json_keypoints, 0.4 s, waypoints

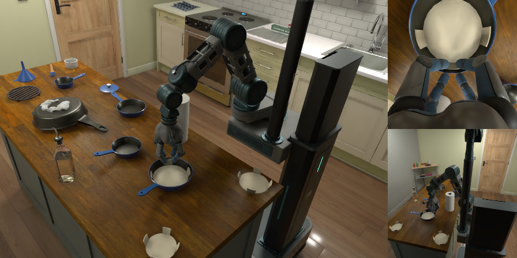R 170 508 52, 0 0 -100, 98 19 0, 29, tips 0 -24 157, 24 0 157, 0 24 157, -24 0 157. Base. Camera -539 1118 818, 57 -60 -56, -69 -72 5
{"arm": {"points": [170.2, 508.8, 172.0, 145.9, 503.7, 52.0, 194.3, 513.2, 51.9], "thumb": [0.0, -23.8, 157.3], "index": [24.5, 0.0, 157.5], "middle": [0.0, 24.5, 157.0], "ring": [-24.4, 0.0, 157.3]}, "base": [0.0, 0.0, 0.000]}

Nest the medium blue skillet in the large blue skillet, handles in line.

{"arm": {"points": [177.0, 509.1, 200.0, 134.0, 500.7, 80.0, 219.8, 516.8, 80.0], "thumb": [0.0, -46.7, 157.9], "index": [48.0, 0.0, 157.5], "middle": [0.0, 47.9, 157.5], "ring": [-48.1, 0.0, 157.7]}}
